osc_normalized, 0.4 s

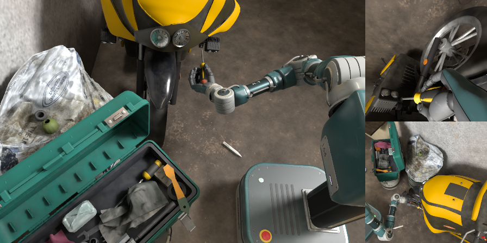R 401 -461 527, 19 -97 16, 49 -4 -87, 18, tips 16 29 124, 22 64 125, 4 58 124, -12 58 122, -28 60 110. Camera 434 270 1361, 3 -50 -86, -100 -7 0

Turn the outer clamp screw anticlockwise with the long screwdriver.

[0.003, 0.000, 0.007, 0.071, -0.830, 0.002, 0.94, 0.000, 0.000, 0.000, 0.000, 0.000, 0.000, 0.000, 0.000, 0.000, 0.000, 0.000, 0.000, 0.000, 0.000, 0.000]
